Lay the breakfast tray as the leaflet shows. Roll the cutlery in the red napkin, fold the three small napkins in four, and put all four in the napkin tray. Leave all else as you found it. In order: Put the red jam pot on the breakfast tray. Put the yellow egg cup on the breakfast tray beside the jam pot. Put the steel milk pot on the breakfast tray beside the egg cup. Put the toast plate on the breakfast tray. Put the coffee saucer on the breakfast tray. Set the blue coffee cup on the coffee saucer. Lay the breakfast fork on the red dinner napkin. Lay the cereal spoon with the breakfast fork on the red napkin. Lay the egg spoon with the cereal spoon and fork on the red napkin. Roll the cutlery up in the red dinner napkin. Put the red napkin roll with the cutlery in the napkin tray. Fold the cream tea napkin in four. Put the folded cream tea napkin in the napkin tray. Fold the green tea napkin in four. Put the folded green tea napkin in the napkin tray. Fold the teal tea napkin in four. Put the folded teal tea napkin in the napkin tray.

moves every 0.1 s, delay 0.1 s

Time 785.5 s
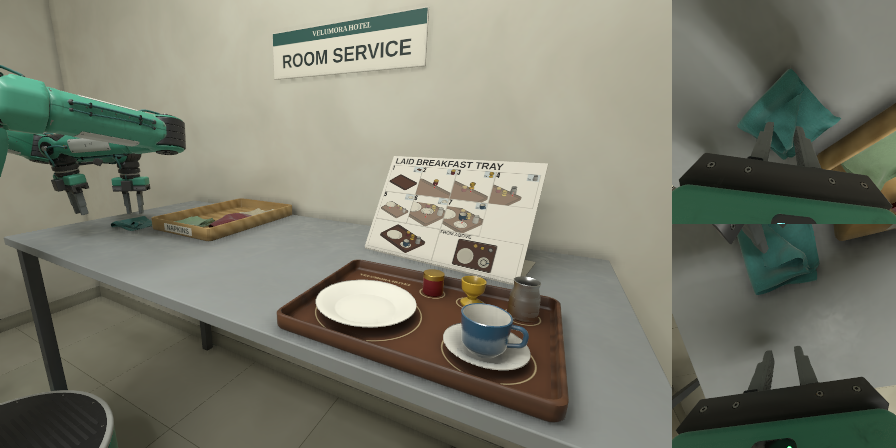C514 R292564532507599512586501448030e379501509 L316572567500600500599500517030e224515586

L495501495500495500500
L498500497500497500500
L499500498
hold
hold
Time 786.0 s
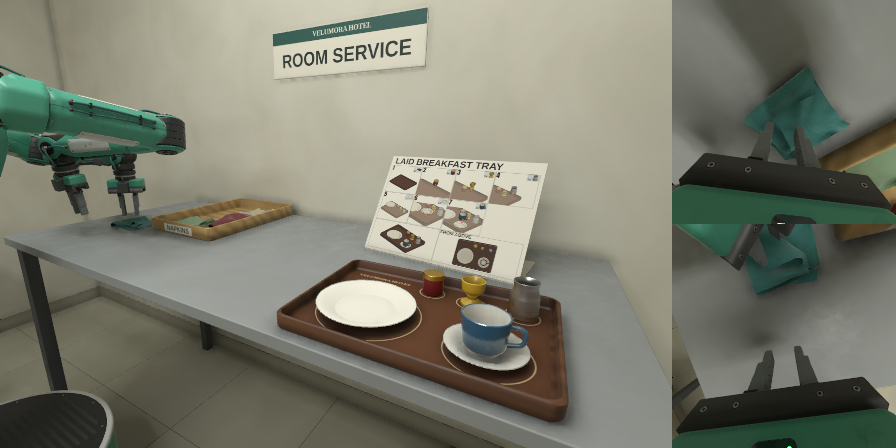C514 R292564532507599512586501448030e379501509 L314573566500600500597500524030e223516586

hold
hold
L501499499
R501500498
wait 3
L501506498500501500500
L502513498500502501500
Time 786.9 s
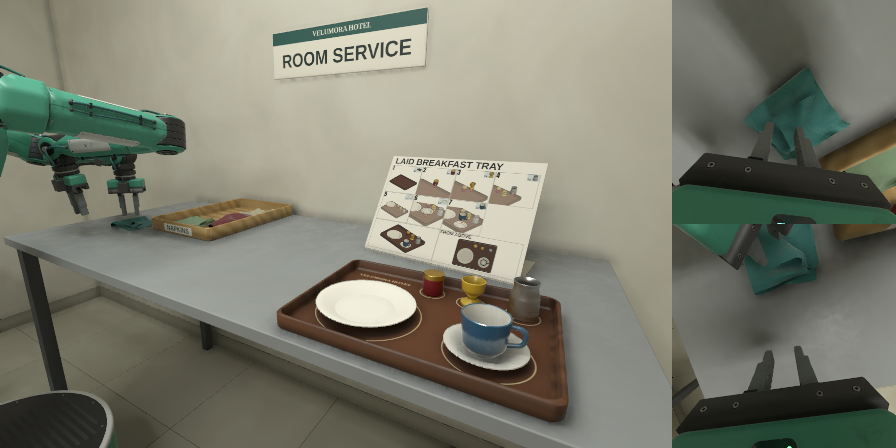C514 R292565532507599512586501448030e379501509 L314574566500600500597499524030e223516586

L502514499500502501500
L501510499
L500508499
L500507498
L500507499
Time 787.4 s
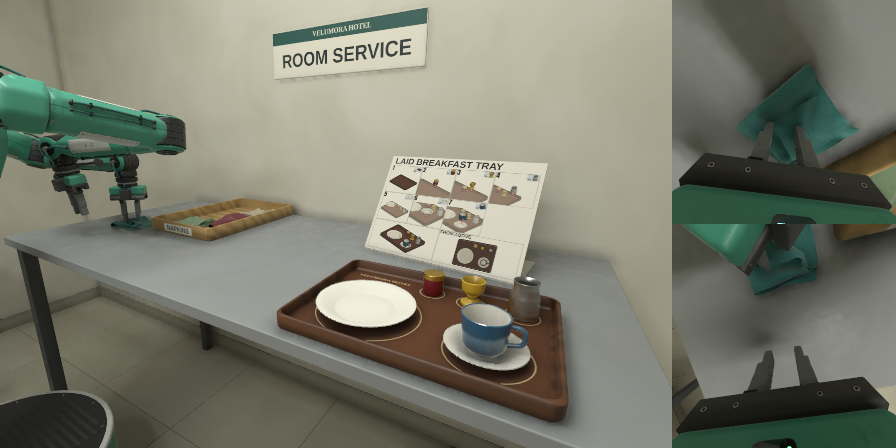C514 R292565532507599512586501448030e379501509 L315580565500600500598500522030e224519585

R500499499 L500507499500500500497
L500504499500500500509
hold
hold
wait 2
L501500499500500500494
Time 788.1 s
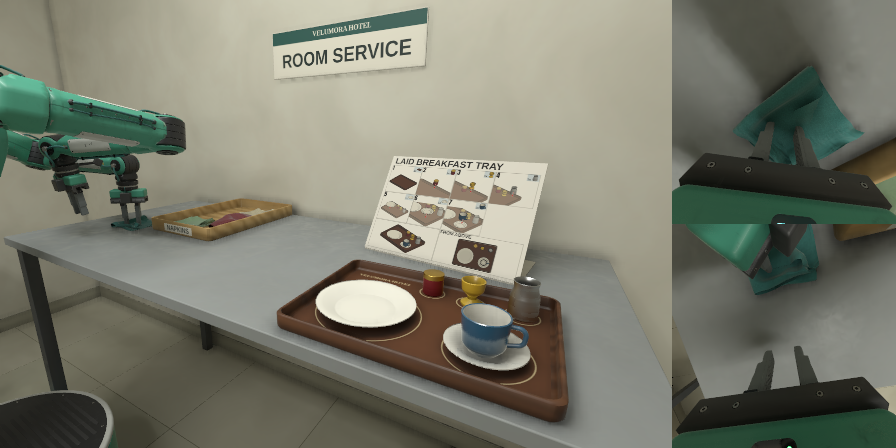C514 R292565532507599512586501448030e379501509 L315582565500600500598500522029e224520584

L502500499500500500490
L503500499
L502500500500500500494
L502500500
L502500500500500500496
